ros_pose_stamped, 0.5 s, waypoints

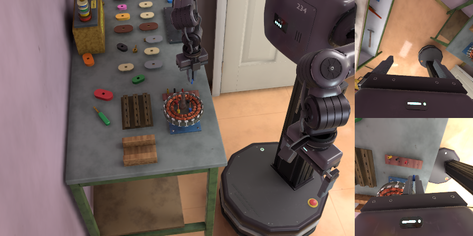R 301 -280 113, 1 0 -100, -98 19 -1, 7. L 459 407 468, 0 0 -100, 0 -100 0, 110. Base. Camera 952 705 1269, -33 -56 -76, -85 53 -3
right_pose: {position: {x: 0.3012, y: -0.2804, z: 0.1133}, orientation: {x: -0.638, y: 0.770, z: -0.001, w: 0.003}}
right_gripper: {position: 0.0067}
left_pose: {position: {x: 0.4591, y: 0.4070, z: 0.4683}, orientation: {x: 1.000, y: 0.000, z: -0.001, w: 0.001}}
left_gripper: {position: 0.1100}
base: {forward: 0.0000, left: 0.0000, turn_left: 0.000}

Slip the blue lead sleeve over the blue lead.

right_pose: {position: {x: 0.3413, y: -0.2080, z: 0.1721}, orientation: {x: -0.655, y: 0.756, z: 0.000, w: 0.000}}
right_gripper: {position: 0.0040}
left_pose: {position: {x: 0.4603, y: 0.4075, z: 0.4679}, orientation: {x: 1.000, y: 0.000, z: -0.001, w: 0.000}}
base: {forward: -0.0001, left: -0.0001, turn_left: 0.000}
